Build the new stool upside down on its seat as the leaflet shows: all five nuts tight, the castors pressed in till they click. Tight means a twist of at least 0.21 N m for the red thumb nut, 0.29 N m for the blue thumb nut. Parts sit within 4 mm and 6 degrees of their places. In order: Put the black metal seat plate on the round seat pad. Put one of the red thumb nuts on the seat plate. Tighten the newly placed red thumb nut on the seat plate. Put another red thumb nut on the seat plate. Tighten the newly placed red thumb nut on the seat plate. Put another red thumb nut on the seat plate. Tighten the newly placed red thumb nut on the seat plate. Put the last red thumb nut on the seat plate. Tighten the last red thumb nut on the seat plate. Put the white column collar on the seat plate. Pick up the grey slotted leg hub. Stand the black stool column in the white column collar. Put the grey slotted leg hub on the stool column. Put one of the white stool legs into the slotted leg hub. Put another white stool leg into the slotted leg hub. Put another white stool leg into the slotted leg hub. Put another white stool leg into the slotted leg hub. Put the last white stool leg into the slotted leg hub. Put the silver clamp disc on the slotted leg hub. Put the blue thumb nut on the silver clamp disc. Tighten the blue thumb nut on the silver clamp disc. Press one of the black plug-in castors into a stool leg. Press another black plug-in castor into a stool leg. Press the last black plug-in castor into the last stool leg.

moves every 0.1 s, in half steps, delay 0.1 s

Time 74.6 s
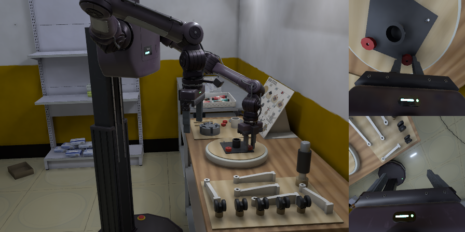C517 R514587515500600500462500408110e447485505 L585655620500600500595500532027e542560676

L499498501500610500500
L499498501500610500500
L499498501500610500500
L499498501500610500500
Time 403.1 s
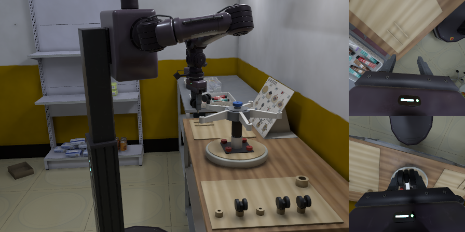C517 R522601612500600500462500593037e555505552 L525609747500600500428500431059e459507732

R523512500500498500500
R516516499
R507514499
hold
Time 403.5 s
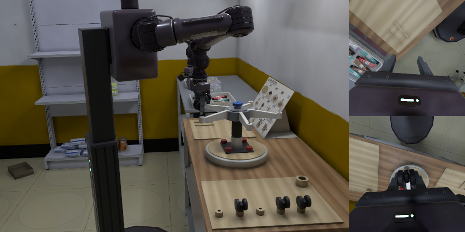C517 R526603612499600500461500592037e555506551 L525609747500600500428500431059e459507732

hold
hold
hold
hold
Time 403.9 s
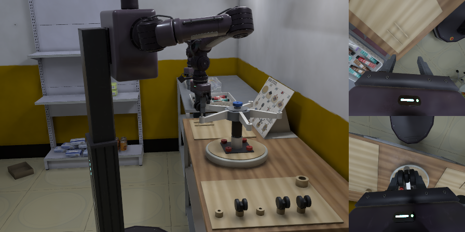C517 R527604612500600500461500592037e555507551 L525609747500600500428500431059e459507732

R499502496
R497506497
R497508497
R499508499501498499500
R499510499
